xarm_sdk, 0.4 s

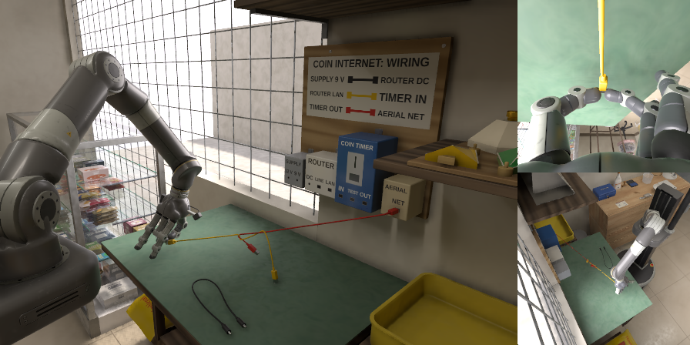R 563 214 819, -17 23 -96, -98 -14 14, 4, tips 0 -16 157, 30 95 177, 0 11 160, -30 103 174. Camera -170 -693 1384, 79 55 -27, 58 -82 0
arm.set_servo_cartesian([563.5, 213.7, 818.9, 171.8, 14.6, -84.1])
arm.set_gripper_position(25)
arm.move_thumb(0.0, -16.4, 157.4)
arm.move_index(30.3, 94.5, 176.5)
arm.move_middle(0.0, 11.3, 159.8)
arm.move_ring(-30.3, 102.5, 173.7)

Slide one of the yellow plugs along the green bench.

arm.set_servo_cartesian([563.6, 228.3, 817.7, 171.7, 14.7, -84.0])
arm.set_gripper_position(0)
arm.move_thumb(0.0, 1.2, 144.9)
arm.move_index(30.3, 94.4, 176.6)
arm.move_middle(0.0, -15.0, 141.5)
arm.move_ring(-30.3, 108.4, 169.3)
